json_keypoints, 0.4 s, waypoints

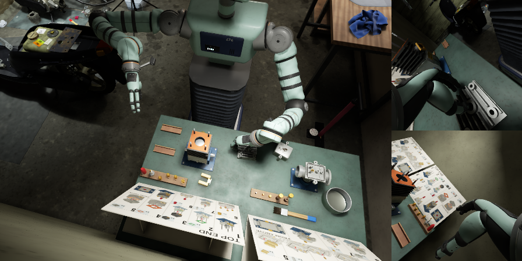R 508 -242 243, 41 13 -90, 86 26 43, 81, tips 13 -11 103, 20 89 104, 5 90 105. L 496 183 40, -1 12 -99, -10 99 12, 36, tips 12 -15 104, 17 -64 105, 3 -64 105. Base. Camera 933 93 969, -45 -12 -89, -24 97 -1
{"right": {"points": [458.7, -257.5, 351.2, 465.0, -255.1, 221.3, 551.6, -228.5, 264.9], "thumb": [12.7, -10.7, 103.1], "index": [20.0, 89.1, 104.3], "middle": [5.0, 89.5, 105.3]}, "left": {"points": [498.1, 168.9, 158.9, 493.7, 211.1, 43.1, 499.3, 155.4, 36.4], "thumb": [12.3, -15.3, 104.1], "index": [17.4, -64.2, 105.4], "middle": [3.0, -64.3, 105.1]}, "base": [0.0, 0.0, 0.000]}

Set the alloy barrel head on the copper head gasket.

{"right": {"points": [458.8, -257.0, 351.6, 464.8, -254.6, 221.7, 551.6, -228.2, 265.1], "thumb": [12.8, -10.0, 103.1], "index": [20.1, 89.0, 104.4], "middle": [5.6, 90.2, 104.9]}, "left": {"points": [497.8, 169.3, 139.4, 493.8, 211.3, 23.5, 499.4, 155.3, 17.0], "thumb": [12.5, -15.3, 104.6], "index": [17.4, -64.3, 105.3], "middle": [3.1, -64.3, 105.1]}, "base": [-0.1, -0.5, 0.000]}
